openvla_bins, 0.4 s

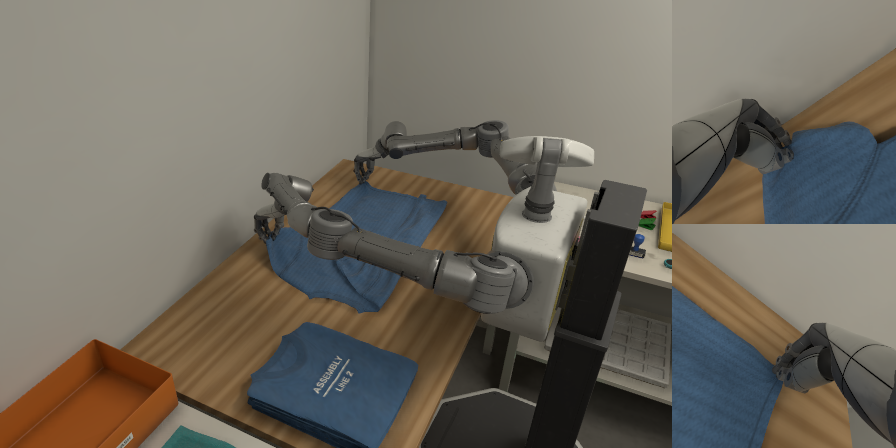R 109 -169 2190, -1 84 54, -90 -25 37, 0, tips 20 55 131, 27 59 136, 8 59 136, -11 51 131. L -207 41 1835, -1 84 54, 90 24 -37, 0, tips 18 -47 133, 25 -63 135, 6 -62 135, -11 -56 132. Base. Camera 1073, -1 -84 -54

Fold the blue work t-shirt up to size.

131 125 123 131 126 132 0 128 128 128 128 128 128 128 128 128 128 128 128 136 116 115 131 126 131 0 128 128 128 128 128 128 128 129 128 128 128 128 128 128 128
